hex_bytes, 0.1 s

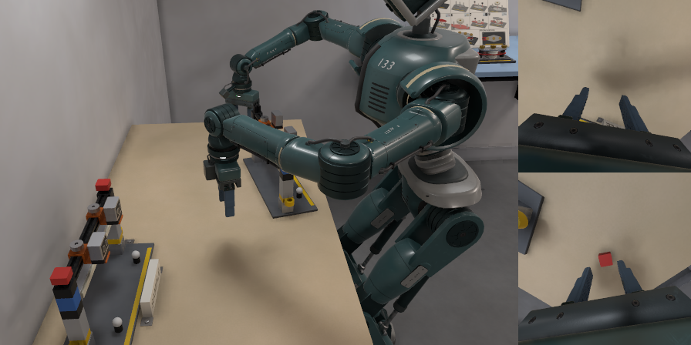R -64 668 1485, 0 100 0, -88 1 48, 46. L -81 595 872, 0 100 -1, 28 0 -96, 56. Base. Camera 734, -1 51 86, 100 1 0

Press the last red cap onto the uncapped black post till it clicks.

7FE8058288008008009578008008008008008007E2800800800
